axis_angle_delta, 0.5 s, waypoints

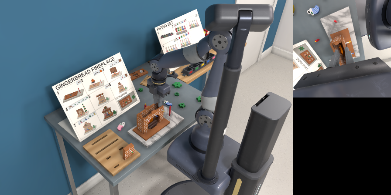R 325 54 155, 0 1 -100, -100 4 0, 20. Base. Camera -394 841 1060, 55 -54 -63, -70 -71 0

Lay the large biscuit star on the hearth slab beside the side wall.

position: 5.3 -9.4 -0.5; rotation: -0.02 0.00 -1.00 15.2; gripper: 6.3
base: 0.0 0.0 0.0
